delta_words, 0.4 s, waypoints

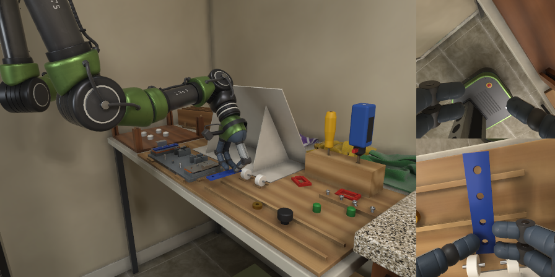R 54 300 713, 0 100 -2, -52 2 85, 12, tips 0 -14 129, 12 15 131, -12 15 131. L -451 207 1145, 0 100 0, 99 0 -11, 40, tips 0 29 129, 12 -28 131, -12 -28 131. Base. Camera 366, -1 28 96, 100 5 0

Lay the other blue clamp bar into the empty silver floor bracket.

R left 52 up 16 away 100 ccw 3 close 12t500511494i500490494m500490495 L right 0 close 1t500500500i500500500m500500500 B500500500
